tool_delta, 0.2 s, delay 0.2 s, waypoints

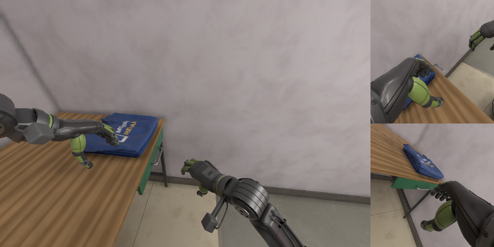R 24 463 286, -25 91 32, -58 -40 70, 71, tips 15 4 124, 21 89 125, 4 90 125, -13 90 122, -28 91 109. L -238 307 281, 11 99 2, -44 7 -89, 70, tips 15 -4 124, 21 -89 125, 4 -89 125, -12 -89 122, -28 -92 108. Base. Head 0 36. Camera 1318, 0 59 81, 100 0 0

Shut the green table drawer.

R500496490502500501501t500500500i500500500m501500500r500500500l500501500 L501501499499500499499t500500500i500500499m500500500r500500500l500500500 B500500500 E500501
